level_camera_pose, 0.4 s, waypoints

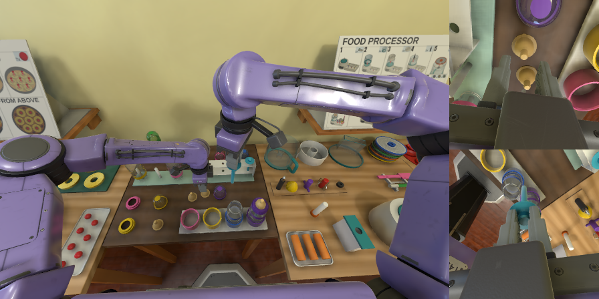R 25 316 248, 0 100 1, 46 -1 89, 15. L -89 564 316, 0 100 0, 5 0 -100, 34. Base. Camera 641, 0 74 68, 100 0 0
R506579312500600501546499589015 L478641329500600500505500400034 B500500500

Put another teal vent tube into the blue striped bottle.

R509604300500600500546500589011
